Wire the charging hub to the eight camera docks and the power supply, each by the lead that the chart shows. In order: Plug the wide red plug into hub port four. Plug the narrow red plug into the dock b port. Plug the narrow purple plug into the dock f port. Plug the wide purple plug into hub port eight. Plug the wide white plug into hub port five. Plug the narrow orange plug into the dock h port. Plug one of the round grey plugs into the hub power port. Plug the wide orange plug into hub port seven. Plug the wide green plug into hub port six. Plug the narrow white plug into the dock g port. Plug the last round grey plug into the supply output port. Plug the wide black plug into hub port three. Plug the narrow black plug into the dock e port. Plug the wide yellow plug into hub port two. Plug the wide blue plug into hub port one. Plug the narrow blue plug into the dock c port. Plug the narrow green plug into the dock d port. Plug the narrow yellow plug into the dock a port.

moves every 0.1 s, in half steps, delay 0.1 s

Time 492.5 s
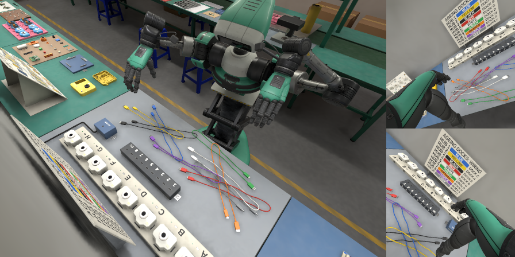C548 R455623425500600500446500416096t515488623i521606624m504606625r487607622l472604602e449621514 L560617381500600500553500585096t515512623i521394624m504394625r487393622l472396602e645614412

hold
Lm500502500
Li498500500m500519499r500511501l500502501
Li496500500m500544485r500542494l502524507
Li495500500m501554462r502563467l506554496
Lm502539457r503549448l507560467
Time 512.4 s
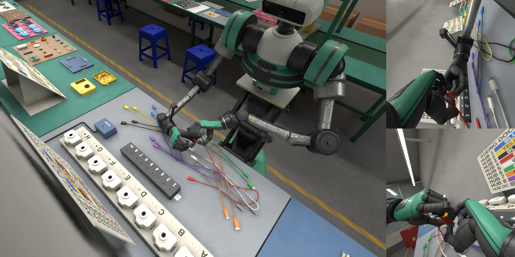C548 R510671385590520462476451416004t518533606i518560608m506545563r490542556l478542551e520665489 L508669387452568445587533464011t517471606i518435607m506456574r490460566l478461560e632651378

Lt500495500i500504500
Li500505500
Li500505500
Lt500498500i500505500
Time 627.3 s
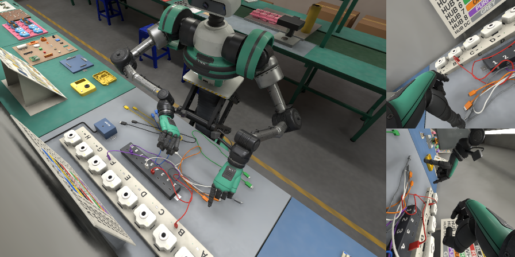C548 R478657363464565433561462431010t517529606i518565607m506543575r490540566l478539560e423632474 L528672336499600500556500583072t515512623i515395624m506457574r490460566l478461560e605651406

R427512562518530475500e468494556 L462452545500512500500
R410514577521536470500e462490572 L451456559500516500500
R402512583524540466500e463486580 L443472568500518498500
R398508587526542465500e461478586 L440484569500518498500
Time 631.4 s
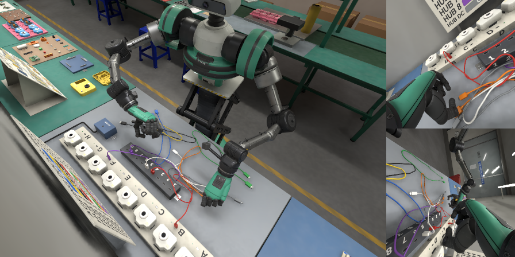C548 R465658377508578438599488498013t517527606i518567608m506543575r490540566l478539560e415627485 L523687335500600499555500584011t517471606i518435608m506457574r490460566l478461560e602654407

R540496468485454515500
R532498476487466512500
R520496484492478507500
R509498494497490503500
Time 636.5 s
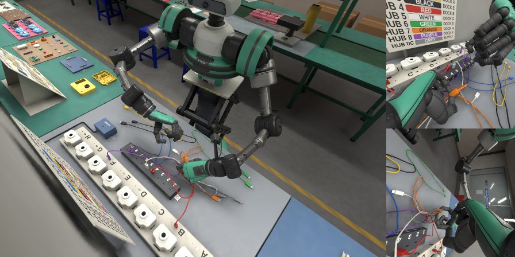C548 R486653372518573435597498525013t517527606i518567608m506543575r490540566l478539560e423627470 L499676368479571567593494535002t518466606i519443609m507454563r490457555l478458551e586658404

R526530512e502510502 L477490532519516514500t501490495i502511493m500500499r499499499
R508532510e498512508 L488494516t500491495i502510494
R503524507
R500512502 Lt500491496r500500501
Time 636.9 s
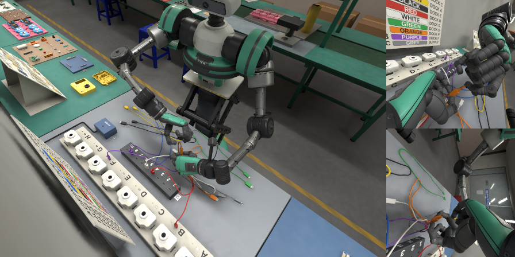C548 R494658374518573435597497525013t517527606i518567608m506543575r490540566l478539560e424628470 L493673375481557580597500523002t518466606i519443609m507454562r490457555l478458551e579660404

hold
hold
hold
hold
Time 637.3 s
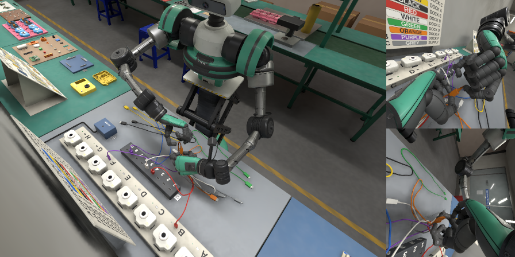C548 R494660374519573435597497525013t517527606i518567608m506543575r490540566l478539560e424629470 L493673375481557580597500523003t518466606i518443609m507455562r490457556l478458551e579660404

L509500494498500500500
L521502486497498497500
L543506472491492494500
L560508460488490491500
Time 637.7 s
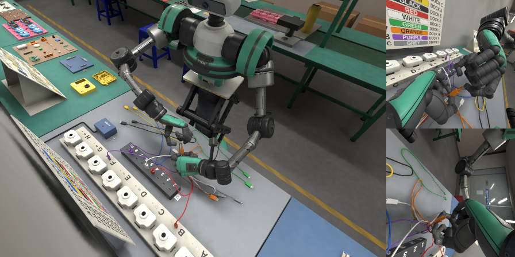C548 R494660374519573435597497525013t517527606i518567608m506543575r490540566l478539560e424629470 L496673373481559579597499524003t518466606i518443609m507454562r490457556l478458551e582659404

L572510450486488489500
L577510447484486488500
L579512445482484488500
L580510443481484486500
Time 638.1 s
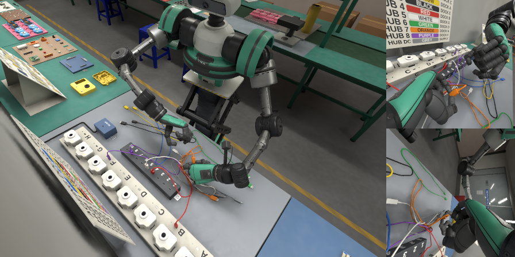C548 R494660374519573435597497525013t517527606i518567608m506543575r490540566l478539560e424629470 L508676364479567571595495532003t518466606i518443609m507455562r490457556l478458551e589657404

L578512443479482485500
L576512443475480482500
L573514444475480482500
L571512444475480482500
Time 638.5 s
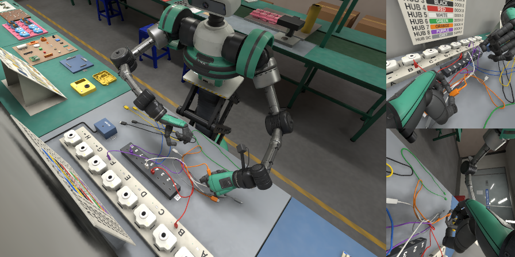C548 R494660374519573435597497525013t517527606i518567608m506543575r490540566l478539560e424629470 L526679351479580556588491546003t518466606i518443609m507454562r490457556l478458551e601652405

L569512445477480485500
L567510445477482485500
L567510445479484485500
L567508445481484486500
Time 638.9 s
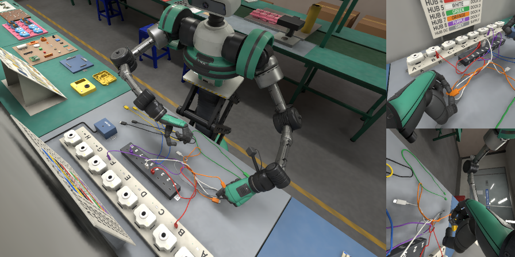C548 R494660374519573435597497525013t517527606i518567608m506543575r490540566l478539560e424629470 L538682340481589541581491558003t518466606i518443609m507454562r490457556l478458551e607650406

L565508444484486488500
L564506442486488491500
L562504442486488491500
L561502444488488491500
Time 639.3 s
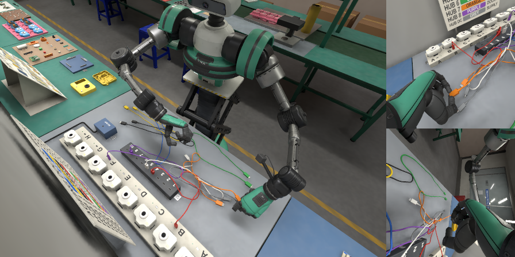C548 R494660374519573435597497525013t517527606i518567608m506543575r490540566l478539560e424629470 L551684328485594529574492566003t518466606i518443609m507454562r490457556l478458551e610647405

L561502444488490491500
L559502443488490491500
L556506447488490491500t500490495i502511494m500500501
L551504452488490491500i502510494
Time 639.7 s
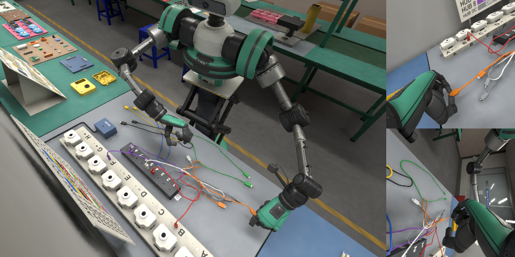C548 R494660374519573435597497525013t517527606i518567608m506543575r490540566l478539560e424629470 L564685316489597520569493572003t518466606i518443609m507454562r490457556l478458551e610643403

L539502463491494494500t501489495i503512493
L525500477495496497500t501491496i502510494
L513500488
hold
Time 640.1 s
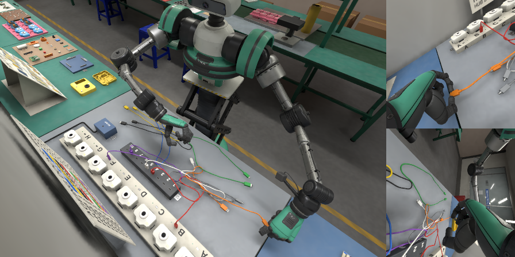C548 R494660374519573435597497525013t517527606i518567608m506543575r490540566l478539560e424629470 L572686308492599514565495576002t518466607i524444609m507454563r490457556l478458551e609641400

L500500500498500498500
hold
hold
hold
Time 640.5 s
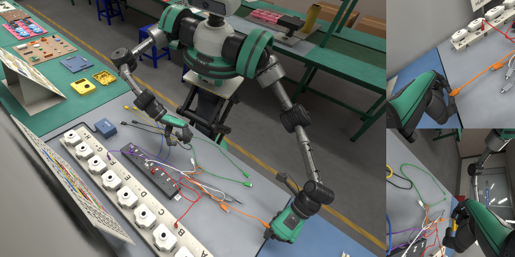C548 R494660374519573435597497525013t517527606i518567608m506543575r490540566l478539560e424629470 L573686308493599513565495576003t518466607i518443609m507454563r490457556l478458551e609641400

hold
hold
L490496510503502503500
L477492524507504506500
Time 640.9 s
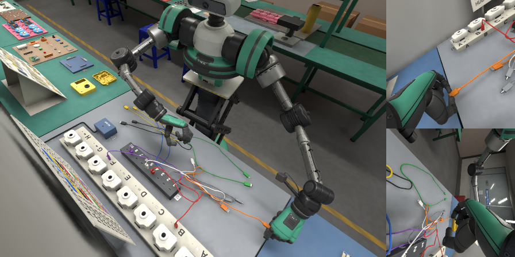C548 R494660374519573435597497525013t517527606i518567608m506543575r490540566l478539560e424629470 L573686308493599513565495576003t518466607i518443609m507454563r490457556l478458551e609641400

L454488545510510508500
L433484563516514512500
L418482579519516514500
L410480585523518517500t501488494i502512493
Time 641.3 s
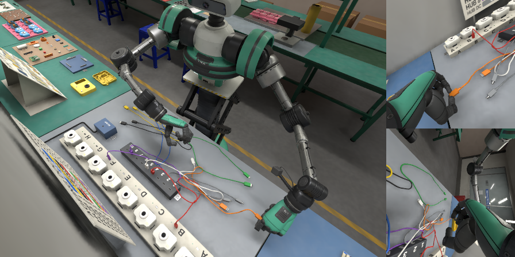C548 R494660374519573435597497525013t517527606i518567608m506543575r490540566l478539560e424629470 L564684316489597520569493572003t518466607i518443609m507454563r490457556l478458551e610643402

L408480587525520518500t501486493i503513492
L406480584525522518500t501484491i503515490
L405484582528524520500t502483490i504517489
L405488580530526521500t502481489i504518488
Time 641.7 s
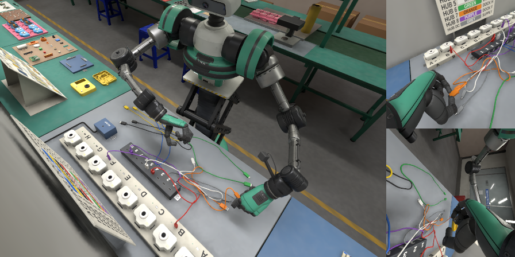C548 R494660374519573435597497525013t517527606i518567608m506543575r490540566l478539560e424629470 L544679335481590538580491559002t518466607i519443609m507454563r490457556l478458551e606648404

L406490574532526521500t502480488i504519487
L409492571530526521500
L410492567530524521500
L412492567528524520500t502482489i504517488
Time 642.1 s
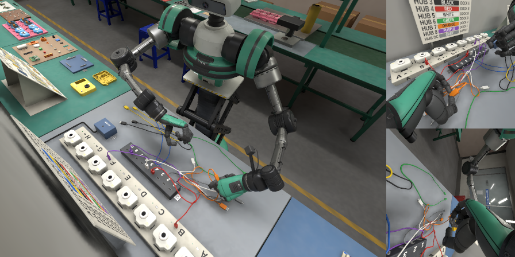C548 R494660374519573435597497525013t517527606i518567608m506543575r490540566l478539560e424629470 L527677349478579558589492544002t518466607i518443609m507454563r490457556l478458551e599652403

L415490564525520518500t501486493i503514491m500500499r500500499
L420492559519516514500t500490495i502511494
L427490554514512511500
L432490551510508508500t501490495
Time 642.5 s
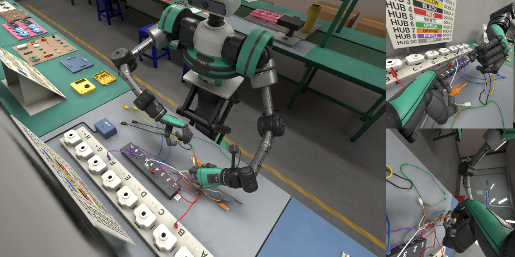C548 R494660374519573435597497525013t517527606i518567608m506543575r490540566l478539560e424629470 L510675363479565573595497530002t518466607i518443609m507454562r490457556l478458551e588656403

L437490546509506506500
L443494539507506506500
L455494529505504505500
L471496520503502503500
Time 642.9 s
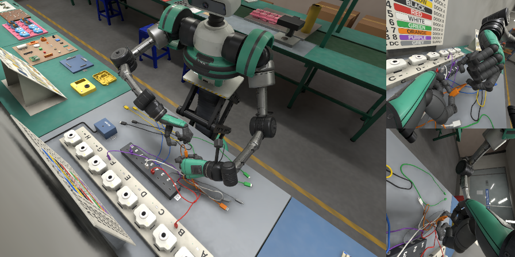C548 R494660374519573435597497525013t517527606i518567608m506543575r490540566l478539560e424629470 L496673373481559579597500524003t518466607i518443609m507455562r490457555l478458551e580660404

L488498510
hold
hold
R502508500498500498500
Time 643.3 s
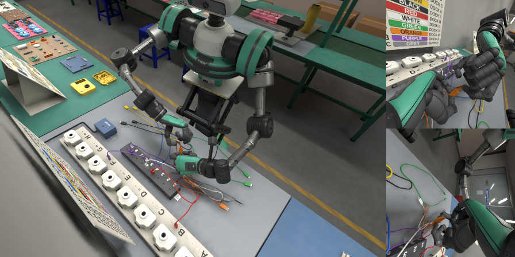C548 R494660374519573435597497525013t517527606i518567608m506543575r490540566l478539560e424629470 L493672375481558579597500524003t518466607i518443609m507455562r490457555l478458551e579660405

R504516501499502496500
R506524499501502494500
R509528498501502494500
R509528498501502494500
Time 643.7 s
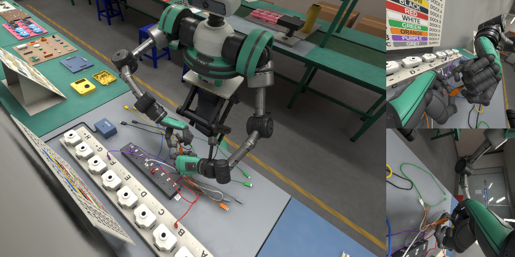C548 R495664374521573435597494524013t517527606i518567608m506543575r490540566l478539560e425632471 L493672375481558579597500524003t518466607i518443609m507455562r490457555l478458551e579660405

R504524499 L500498500502502500500
R502518498
R502514498
hold
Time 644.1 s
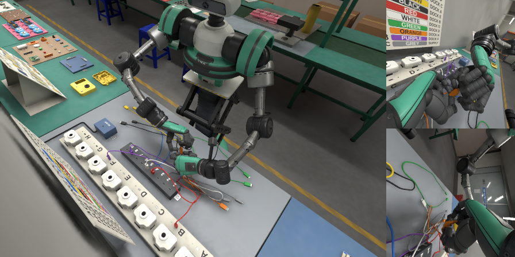C548 R496668373521573435597492523013t517527606i518567608m506543575r490540566l478539560e427635471 L493672375481557580597500523003t518466607i518443609m507455562r490457555l478458551e579660404

R500502500
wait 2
Rt500505500i500495500
hold
Ri500495500
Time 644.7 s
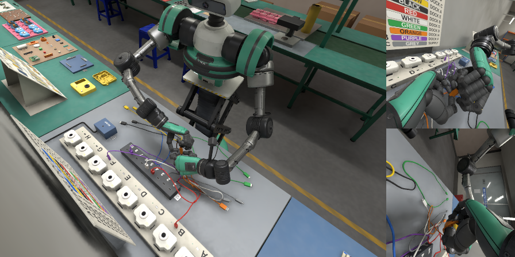C548 R496669373521573435597493523009t517529606i518564608m506543575r490540566l478539560e427635471 L493672375481557580597500523003t518466607i518443609m507455562r490457555l478458551e579660404

Rt500499500i501495500
Rt500497500i501495500
Rt500497500i501495500
Ri500495500
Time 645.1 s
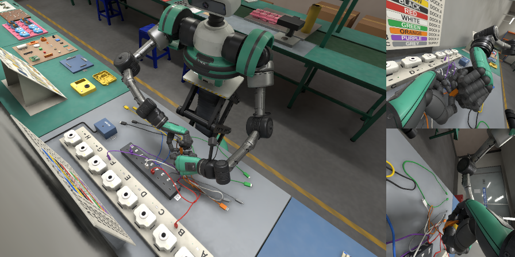C548 R496669373521573435597493523007t517529606i519558608m506543574r490540566l478539560e427635471 L493672375481557580597500523003t518466607i518443609m507455562r490457555l478458551e579660404

Ri500495500
Rt500501500i500499500
Rt501506498i501496497m500500498r500500499l501501499
Rt501514494i502489492m500500497r500500497l501501498
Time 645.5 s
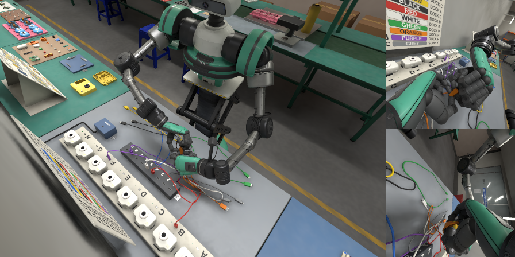C548 R496669373521573435597493523005t517529607i519555608m506543574r490540566l478539559e427635471 L493672375481557580597500523003t518466607i518443609m507455562r490457555l478458551e579660404

Rt502520489i504483487m500500497l501500497
Rt502519489i503481485m500500497r500500497l500500497
Rt502521488i502478484m500500497r500500497
Rm500500497r500500497l501501498 L500500502
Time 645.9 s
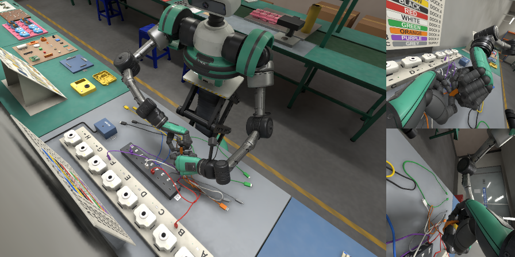C548 R495669373521573435597493523002t518533607i519556608m506543570r490540562l479539556e427635471 L494672375481557580597500523003t518466607i518443610m507455562r490457555l478458551e579660404

Rt503522486i505477483m500500497r500500497l501501498
Rm500500497r500501497l500501498 Lt501488494i503512492m500500501
Lt501486493i503514491
Rt503523485m500500497r500501498l500500498 Lt502488494i503512492m500501501r500500501l500500501
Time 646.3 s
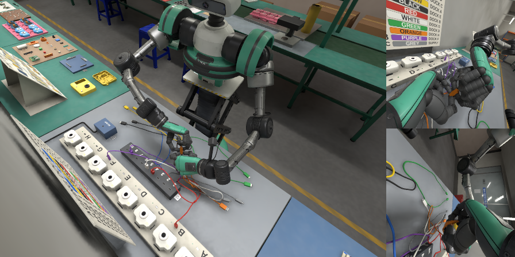C548 R495669373521573435597493523001t518533607i519556609m506543566r490540559l479541553e427635471 L494672375481557580597500523002t517466607i518443610m507455562r490457555l478458551e579660404

Lt501495497i501504495m500501505r500500503l500500503
Lt500503499i500494498m500502508r500501506l501502507
Ri506476482m500501498r500501499l500501499 Lt500506501i499491499m500500506r500502505l501502504
Lt500507502i499491500m500500503l500501502
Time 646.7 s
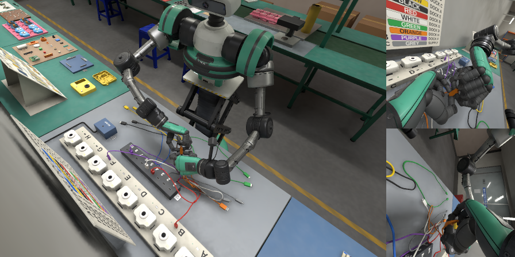C548 R495668373521573435597493523001t518533607i518556610m506544564r490541557l479541552e427635471 L494672375481557580597500523005t517468606i518440607m507457569r490458560l478460556e579660404

Lt500504500i499495500m500500505r500500502l500500502
Rm500501500r499501499 Lt500501499i500499500r500500502
Lt500499499r500500502
Lr500500502l501500501
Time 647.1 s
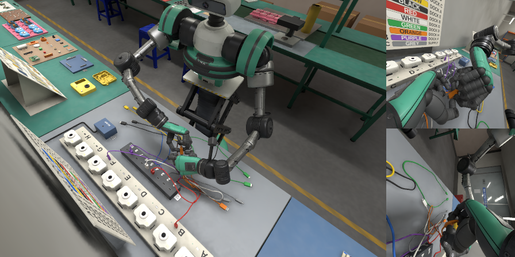C548 R496669373521573435597493523002t518533608i518556610m506545563r490542556l478542551e427635471 L493672375481557580597500523013t517473606i517434608m507456575r490459564l478460558e579660404

Lr500500502
Ll500500501
L500500498r500501501l500501501
L502498492
L503496486
L507492475
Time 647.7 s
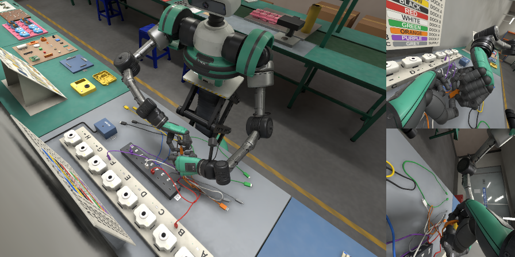C548 R496669373521573435597493523002t518533608i518556610m506545563r489542556l478542551e427635471 L494672374481557580597500523012t517472606i518434608m507456575r490460566l478461560e578659404

L511490459
L512490452
L512492455
L508494471
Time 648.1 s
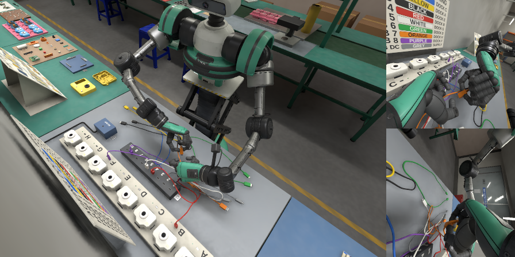C548 R496669373521573435597493523002t518533608i518556610m506545563r489542556l478542551e427635471 L496670365481557580597500523012t517472606i518434608m507456575r490460566l478461560e576655399

L505496487
hold
hold
hold
R487500505502502498500 L507494495494498499500i500501500
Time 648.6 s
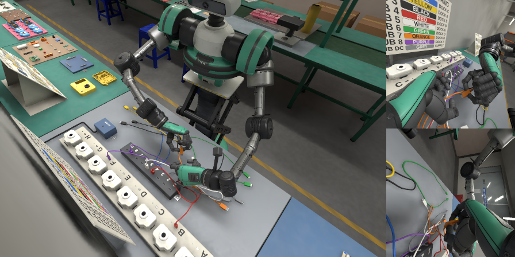C548 R496669373521573435597493523002t518533608i518556610m506545563r489542556l478542551e427635471 L497670363481557580597500523012t517472606i518434608m507456575r490460566l478461560e575654398

R469502512504506499500 L516488491486498497500
R439502520509512498500 L528478483473496492500
R416504527513518497500e463486547 L537472481462496488500
R395504533517522497500 L536474485454494484500
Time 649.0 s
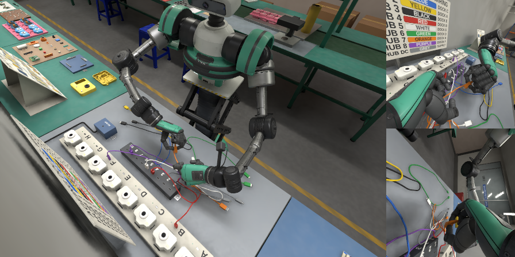C548 R487669376518575437598491517002t518533608i518556610m506545563r489542556l478542551e424635475 L500668361482568572597500525012t517472606i518434608m507456575r490460566l478461560e579654398

R388504537519524498500 L526482491452494484500
R383506539519524496500 L516490499452494486500
R383508539519524496500e469482557 L509494504452494486500
R384506537519524496500e473478551 L507498508452494486500
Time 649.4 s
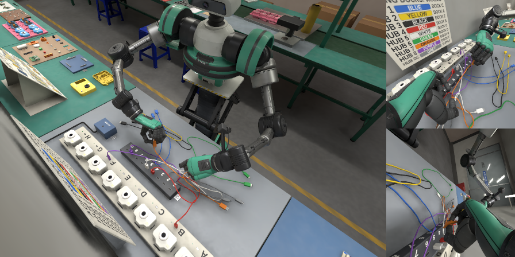C548 R462671385510583445599487497002t518533608i518556610m506545563r489542556l478542551e415631489 L506665358488590541595499530012t517472606i518434608m507456575r490460566l478461560e591651399

R384504537519524496500e478478546 L507498508452494486500
R384506537519524496500e483482541 L507498508452494486500
R384506537519524496500e486482536 L507498508456494486500
R388506535519524498500 L505500505468496489500
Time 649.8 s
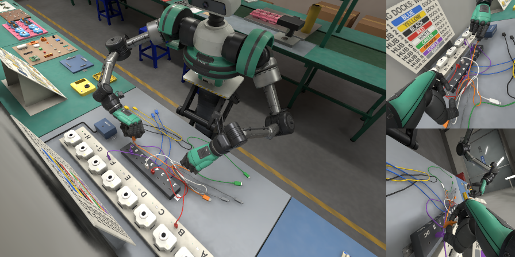C548 R441672391505589454597485481002t518533608i518556610m506545563r489542556l478542551e412628497 L507665358496599513594500533012t517472606i518434608m507456575r490460566l478461560e596651400

R391504534519522498500 L503500503479498493500
R389502530519522498500
R384498526519524496500
R382496524521524496500e494478489
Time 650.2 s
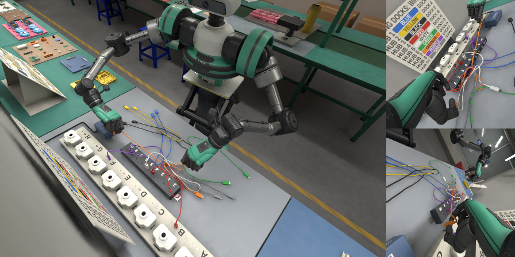C548 R418673398500594465592486464002t518533608i518556610m506545563r489542556l478542551e410625502 L508665358499600500594501535012t517472606i518434608m507456575r490460566l478461560e600650402

R383494522521524496500
R390498519519522498500 L500498502
R398508517517522497500
R415522517515520499500
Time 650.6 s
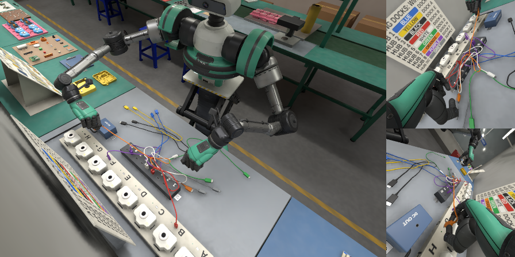C548 R396673403499598478585489448002t518533608i518556610m506545563r489542556l478542551e409622498 L508665358499600500594501535012t517472606i518434608m507456575r490460566l478461560e600650402

R429534516513516499500
R450540514510512500500
R467538509508508500500
R483530504504504501500
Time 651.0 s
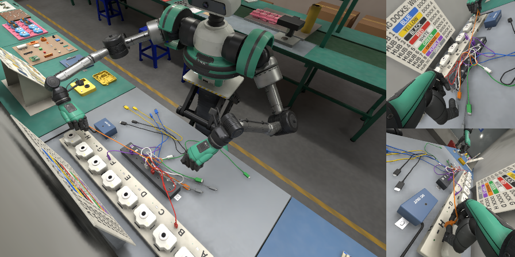C548 R383679406498599486579493438002t518533607i518556610m506545563r489542556l478542551e411622490 L508665358499600500594501535012t517472606i518434608m507456575r490460566l478461560e600650402

R491518502
R498508502
hold
hold
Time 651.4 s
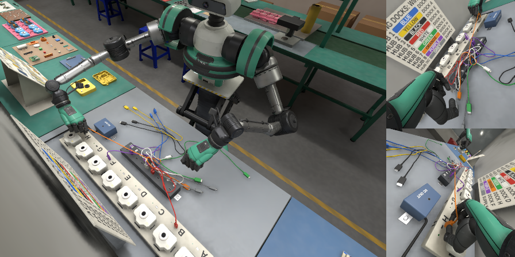C548 R381683407498599487578494438002t518533607i518556610m506545563r489542556l478542551e413623488 L508665358499600500594501535012t517472606i518434608m507456575r490460566l478461560e600650402

hold
hold
hold
hold
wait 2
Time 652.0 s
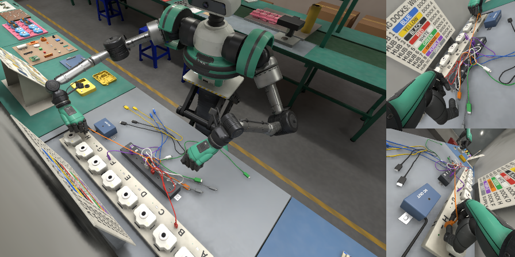C548 R381683407498599487578494438002t518533608i518556610m506545563r489542556l478542551e413623488 L508665358499600500594501535012t517472606i518434608m507456575r490460566l478461560e600650402

R498504502498502500500
R497508503494504501500
R497512505494506501500
R499514504494508499500
R500514502494508499500
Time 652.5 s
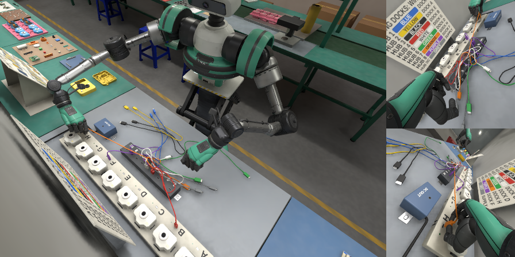C548 R381684407497599485576492436002t518533607i518556610m506545563r489542556l478542551e412624490 L508665358499600500594501535012t517472606i518434608m507456575r490460566l478461560e600650401

R500512502492506498500
R500512502496492499500
R500514502498478500500
R500514502500486500500
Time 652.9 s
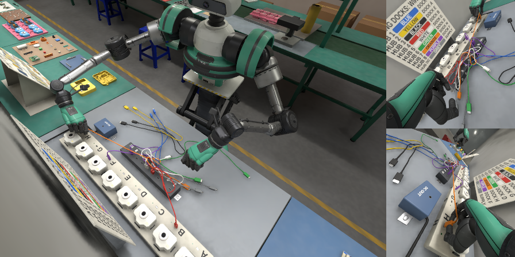C548 R380685407497598481575489435002t518533607i518556610m506545563r489542556l478542551e412626492 L508665359499600500594501535012t517472606i518434608m507456575r490460566l478461560e600650402

R502514502500502498500
R501512504502508498500
hold
R500512502
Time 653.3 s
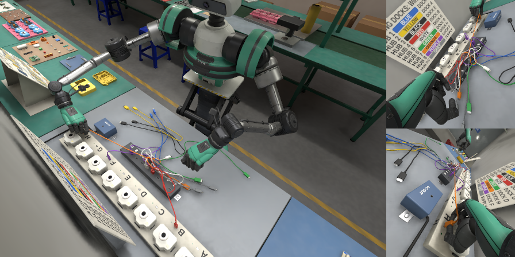C548 R381686407498598480577489437002t517534607i518556610m506545563r489542556l478542551e413626491 L508665359499600500594501535012t517472606i518434608m507456575r490460566l478461560e600650402

L498500498
R500512502500500500500
hold
hold
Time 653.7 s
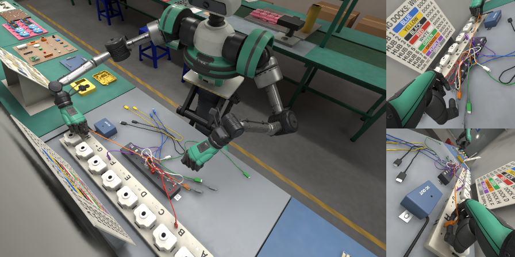C548 R381686407498598480577489437002t517534607i518556610m506545563r489542556l478542551e412626491 L508665358499600500594501535012t517472606i518434608m507456575r490460566l478461560e600650401

hold
R499518504494504499500
R499524504488508499500e494510529
R501530504
